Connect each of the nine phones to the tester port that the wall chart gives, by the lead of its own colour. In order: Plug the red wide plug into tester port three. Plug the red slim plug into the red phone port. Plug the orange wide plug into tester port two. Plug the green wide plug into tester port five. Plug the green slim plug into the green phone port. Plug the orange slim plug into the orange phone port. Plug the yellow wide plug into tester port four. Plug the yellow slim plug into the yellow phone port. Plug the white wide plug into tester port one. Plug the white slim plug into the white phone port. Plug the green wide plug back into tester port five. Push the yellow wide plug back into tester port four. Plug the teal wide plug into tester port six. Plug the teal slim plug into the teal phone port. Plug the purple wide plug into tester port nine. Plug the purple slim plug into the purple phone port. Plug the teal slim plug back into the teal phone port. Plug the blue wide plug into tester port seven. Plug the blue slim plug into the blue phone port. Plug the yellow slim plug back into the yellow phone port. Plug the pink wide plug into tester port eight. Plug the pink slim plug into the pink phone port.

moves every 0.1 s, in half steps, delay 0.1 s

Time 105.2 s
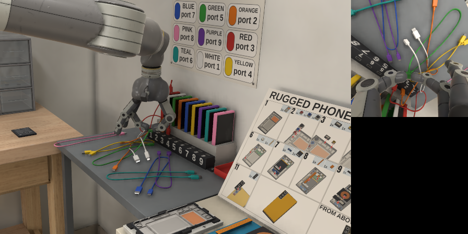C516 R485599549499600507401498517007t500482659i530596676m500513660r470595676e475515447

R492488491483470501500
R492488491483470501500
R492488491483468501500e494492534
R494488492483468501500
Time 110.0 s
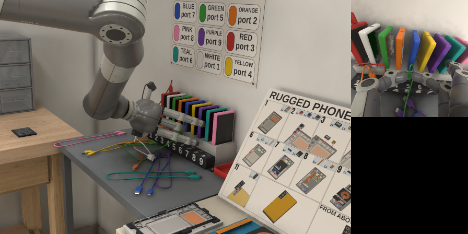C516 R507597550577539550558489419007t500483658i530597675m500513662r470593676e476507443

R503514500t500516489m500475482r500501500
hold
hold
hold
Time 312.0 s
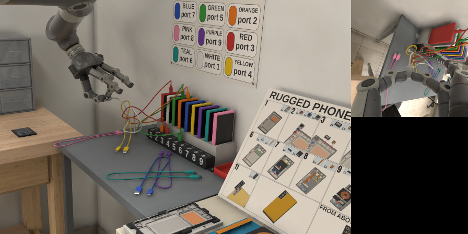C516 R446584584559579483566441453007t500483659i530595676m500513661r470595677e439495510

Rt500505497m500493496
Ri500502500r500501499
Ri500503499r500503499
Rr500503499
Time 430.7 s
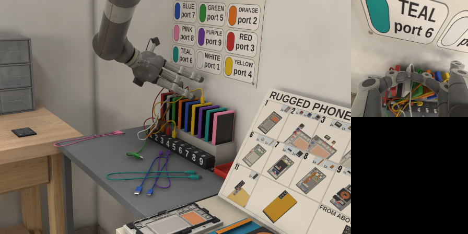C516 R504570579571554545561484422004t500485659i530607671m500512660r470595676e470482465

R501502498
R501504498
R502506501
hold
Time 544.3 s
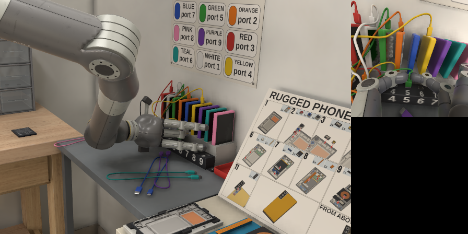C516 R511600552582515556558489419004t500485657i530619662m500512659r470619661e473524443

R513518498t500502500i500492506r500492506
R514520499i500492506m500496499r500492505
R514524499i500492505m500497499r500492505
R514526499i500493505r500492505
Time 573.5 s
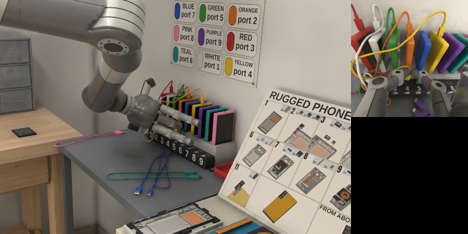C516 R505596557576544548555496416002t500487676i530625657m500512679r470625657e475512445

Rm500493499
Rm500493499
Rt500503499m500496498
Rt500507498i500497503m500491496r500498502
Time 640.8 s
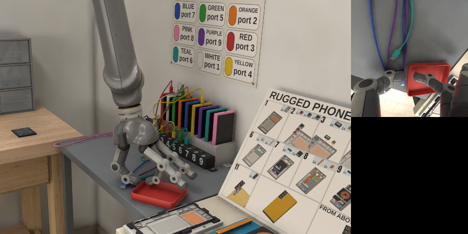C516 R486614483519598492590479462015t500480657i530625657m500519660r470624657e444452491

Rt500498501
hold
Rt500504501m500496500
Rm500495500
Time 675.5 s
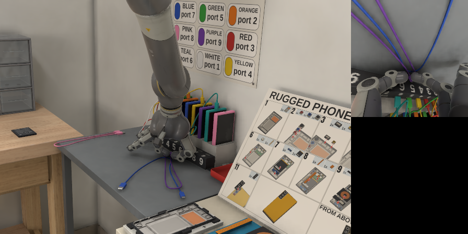C516 R502615535502592540408486538004t500485658i530622659m500513660r470623659e475481444

Rt500504500i500503497m500495500
Rt500504500m500495500
Rt500504500m500494500
Rt500505499m500494499
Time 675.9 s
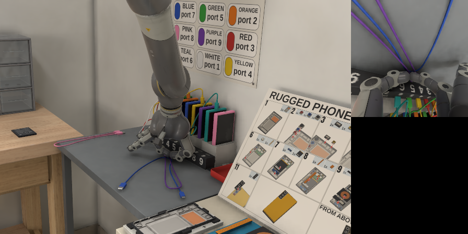C516 R503615535502592540408486538000t500489658i530621660m500508661r470622660e475481444

Rt500505499
Rt500502498m500495497
Rt500504497i500500499m500492495r500499500
R498498499i500497503r500496503
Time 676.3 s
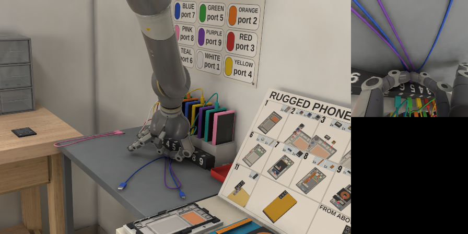C516 R503615535502592540408486538000t500490660i530621660m500508663r470622660e475481444

R496480499i500495504r500495504
R487464500500498500500i500496503r500497502e496472489
R472468499500494500500r500499501e495470490
R457484498500492500500i500496503e493470499
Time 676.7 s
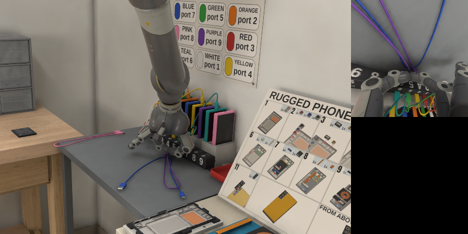C516 R501611535502592540408486537000t500490659i530615665m500508662r470612667e475477443

R450494500500492500500i500496503e493476505
R449498498500492500500r500501499e492476509
R450502497500492500500i500499501e494482510
R454506498499494502500e494486513
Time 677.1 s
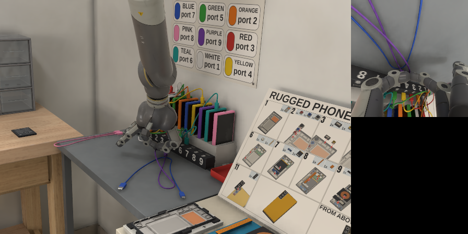C516 R491609534500592540406486531000t500490659i530611668m500508662r470613667e473471444

R464514498499494502500i500501499r500498501e496494517
R476520498r500496502e498504517
R483524498500498500500r500496503
R486524498500498500500r500495503
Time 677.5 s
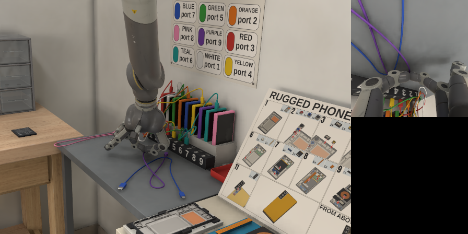C516 R483612534498592539405486528000t500490659i530609669m500508662r470610668e472469448

R493514499
Rr500499500
R500500500r500499500
Rr500498501
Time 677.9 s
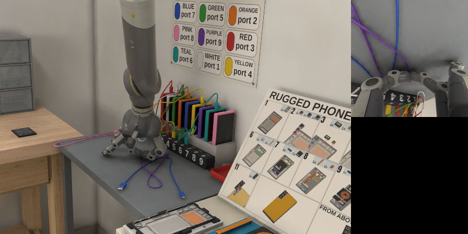C516 R481615533498592539405486527000t500490659i530608670m500508662r470605671e472471450

Rr500497502
Rr500498501
Rt500503498i500504497m500494496r500501499
Rt500498498i500509494m500500497r500510494
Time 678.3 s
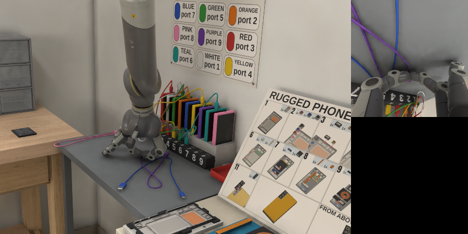C516 R481615534498592539405486527000t500490659i530608670m500508662r470603672e472471450

Rt500492499i500517487m500508498r500518488
Rt500490500m500510499r500518487
Rt500492500i500510492m500509500r500512490
Ri500505496
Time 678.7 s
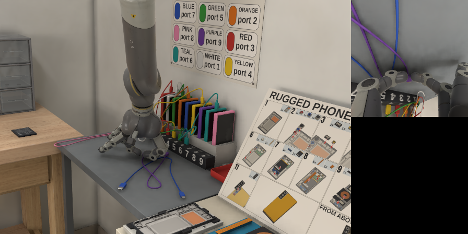C516 R481615534498592539405486527009t500483658i530621661m500515660r470621660e472471450

Ri500503497
hold
Ri500503498
Ri500504496
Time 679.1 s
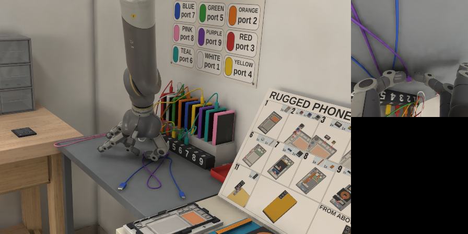C516 R481615534498592539405486527014t500480658i530622660m500518660r470624657e472471450

R500492500503492500500i500502498
R500480500508482497500i500501499
R501470498511474494500
R500466506512468492500
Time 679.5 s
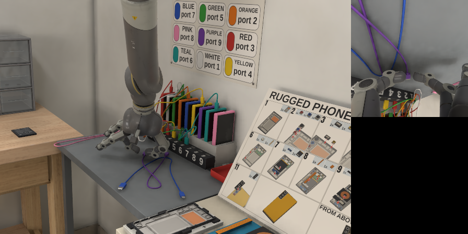C516 R481612534496590543402487517015t500480658i530625657m500518660r470624657e473472445

R500476513512468495500
R500492518513472498500
R500502516510482498500
R501502508
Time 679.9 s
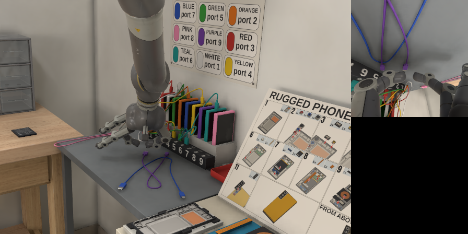C516 R481608537489587549401491494015t500480658i530625657m500518660r470624657e476481431

hold
hold
hold
hold
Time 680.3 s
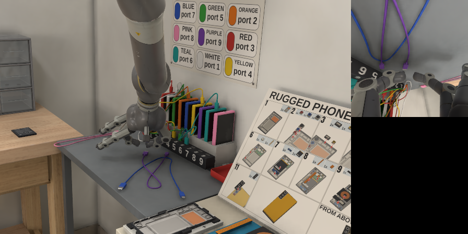C516 R481608537489586549401491493015t500480658i530625657m500518660r470624657e476483430

R502506501499508502500
R504512501497518500500
R506514502496522499500
R504514501497522500500
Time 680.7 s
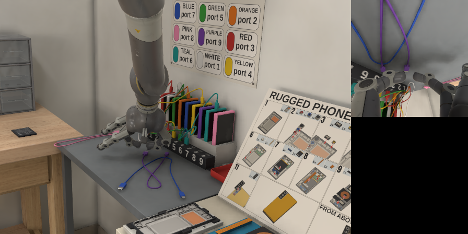C516 R482610537493587549400491502015t500480658i530625657m500518660r470624657e476481433

R504514501498514499500
R504516498498506499500
R503518500
R500518500
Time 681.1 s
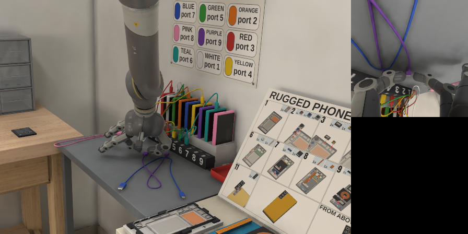C516 R483614537497588548401491511015t500480658i530625657m500518660r470624657e474476443

R498512499
hold
R500500500
hold
Rt500504500m500496500
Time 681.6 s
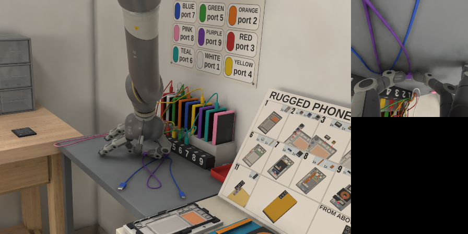C516 R482616537497588548401491511015t500480658i530625657m500518660r470624657e474477444

Rt500505500m500495500
R500500503m500495500
Rt500504500m500495500
Rt500500499m500497498
Rt500504497i500495505m500490494r500496504
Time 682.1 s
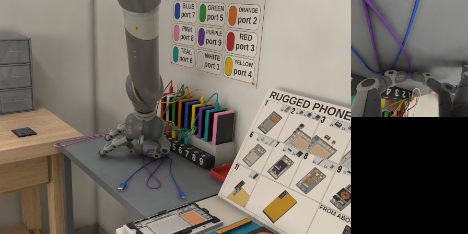C516 R483616538497588548401491511007t500483658i530625657m500514661r470624657e474477444

R500500500t500508494i500493506m500484490r500493506
Rt500511493i500493506m500483489r500493506
Ri500492506m500482489r500492506
Rt500512493i500492506r500492506
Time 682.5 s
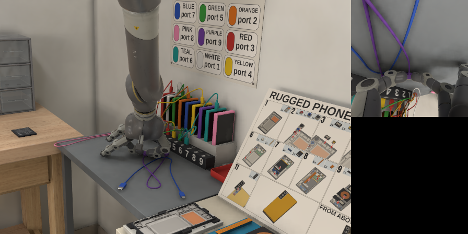C516 R482616538497588548401491511007t500483658i530620661m500514660r470619662e474477444

Ri500492506r500492506
Ri500492506r500492505
R503500500r500492505
R503490500i500492506r500492505
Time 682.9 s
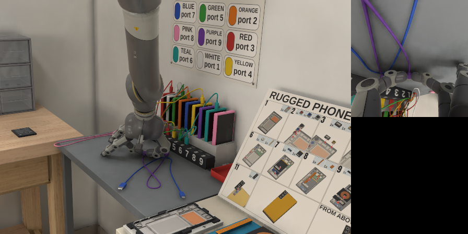C516 R482615538497588548401490511007t500483658i530617664m500513660r470610669e475478443

R503478500r500492505
R502472501i500492505m500482490r500493504
R499474502
R500484500i500496503
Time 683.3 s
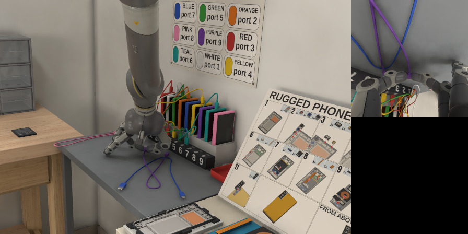C516 R483611538497588548401491511007t500483658i530608670m500513660r470600674e474474442

Ri500495503
Ri500497502r500499500
Ri500502499
hold
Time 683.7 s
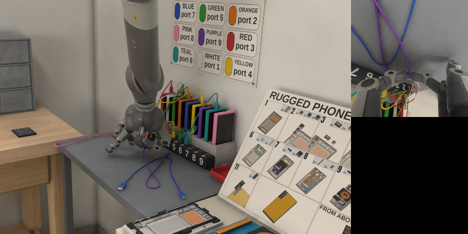C516 R483609538497588548401491511007t500483658i530600675m500513660r470598675e474473442

Rr500498501e501502496
Re503508487
Re506516481
R498498499500504500500
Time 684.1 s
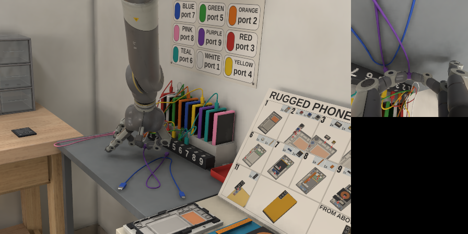C516 R483609538497588548401491511007t500483658i530605672m500513660r470596676e474474441

R498494493497512503500
R494490489493520505500
R493486486489528506500
R492482485488532508500
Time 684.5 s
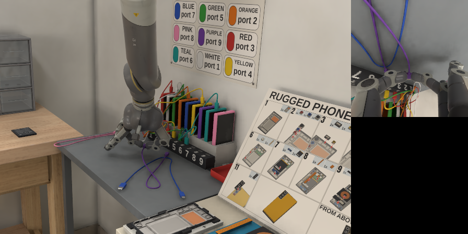C516 R482608536500589546403489520007t500483658i530606672m500513660r470595676e472469445

R493480484488534508500
R494482482488534508500
R493484484486532507500
R492484482485532508500
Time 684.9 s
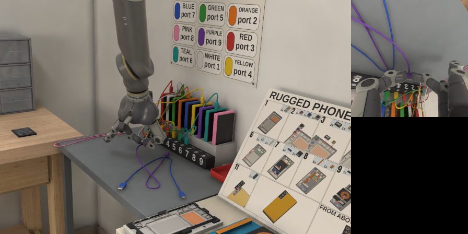C516 R481604532505592538412486545007t500483658i530606672m500513660r470595676e464455458

R493484484488534508500
R493484481488534508500
R493484484488532508500
R496486483487532510500
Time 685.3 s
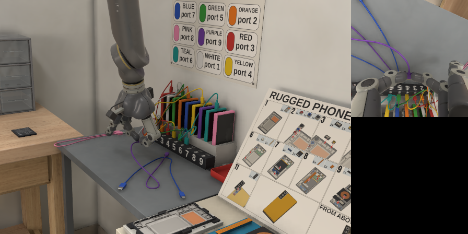C516 R479601528507596528428486568007t500483658i530606672m500513660r470595676e458448464

R497488482487534510500
R499488480488534508500
R499488480491532511500
R500490482495532512500
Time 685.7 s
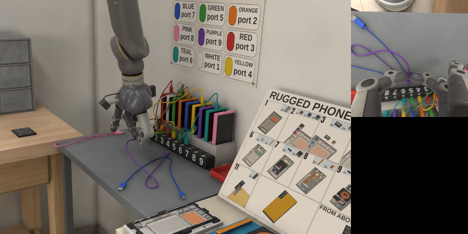C516 R478598524507598517449489585007t500483658i530606672m500513660r470595676e455445466

R501492480500532513500
R500492482501532514500
R501492480503534515500
R503494479503534515500
